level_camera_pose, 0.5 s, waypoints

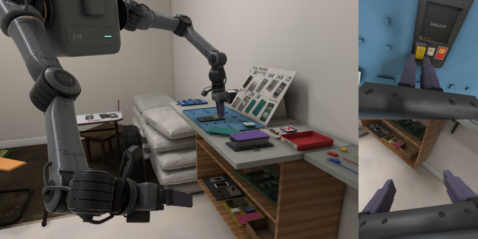R -34 352 524, 59 52 61, 81 -37 -46, 94. L 211 375 1354, 11 99 3, -26 0 97, 15. Base. Camera 412, -1 28 96, 100 3 0
R491588381559552561581463454094 L553594589511599503474500597015 B500500500

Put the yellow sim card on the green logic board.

L552594588520598505473500596013
